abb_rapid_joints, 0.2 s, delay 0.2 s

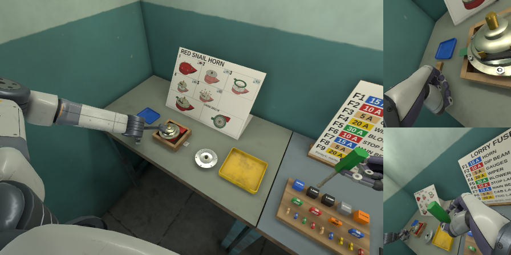R joints 55 87 -79 121 10 11 142, 474 -220 261, 8 95 -31, 100 -8 0, 11, tips 15 28 124, 15 64 125, 7 45 63, -10 43 56, -22 42 51. L joints 80 66 -122 101 31 -61 99, 489 462 -2, -12 17 -98, -81 -58 0, 0, tips 17 -36 107, 20 -54 108, 7 -44 66, -10 -41 59, -22 -41 53. Torso joints 775. Base. Head 24 48. Camera 122 32 645, 61 27 -74, 41 -91 0
T_ROB_R: MoveAbsJ [55.3,87.3,-79.1,121.4,9.8,11.2,141.9], vmax, fine, tool0;
T_ROB_R: g_MoveTo 11.3;
T_ROB_R: Set_thumb [14.9,28.4,123.8];
T_ROB_R: Set_index [15.1,64.3,125.3];
T_ROB_R: Set_middle [6.9,45.0,63.2];
T_ROB_R: Set_ring [-10.0,43.1,55.9];
T_ROB_R: Set_little [-22.0,42.0,50.5];
T_ROB_L: MoveAbsJ [80.2,65.5,-122.4,100.5,30.6,-61.5,99.1], vmax, fine, tool0;
T_ROB_L: g_MoveTo 0.0;
T_ROB_L: Set_thumb [17.2,-36.1,106.7];
T_ROB_L: Set_index [19.5,-53.6,108.1];
T_ROB_L: Set_middle [6.8,-44.0,66.1];
T_ROB_L: Set_ring [-9.7,-41.5,59.1];
T_ROB_L: Set_little [-21.5,-40.5,53.3];
Set_torso [775.3];
Set_base [0.0,0.0,0.0];
Set_head [24.0,48.0];

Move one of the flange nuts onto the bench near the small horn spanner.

T_ROB_R: MoveAbsJ [55.3,87.3,-79.1,121.4,9.7,11.1,142.0], vmax, fine, tool0;
T_ROB_R: g_MoveTo 0.0;
T_ROB_R: Set_thumb [16.1,40.2,120.4];
T_ROB_R: Set_index [17.0,51.8,121.7];
T_ROB_R: Set_middle [6.9,45.1,63.2];
T_ROB_R: Set_ring [-10.1,43.3,55.8];
T_ROB_R: Set_little [-21.6,42.1,50.4];
T_ROB_L: g_MoveTo 4.0;
T_ROB_L: Set_thumb [17.2,-31.4,106.8];
T_ROB_L: Set_index [19.4,-58.6,108.2];
T_ROB_L: Set_middle [6.8,-44.0,66.9];
T_ROB_L: Set_ring [-9.8,-41.6,59.0];
T_ROB_L: Set_little [-21.3,-40.5,53.2];
Set_head [23.9,48.0];
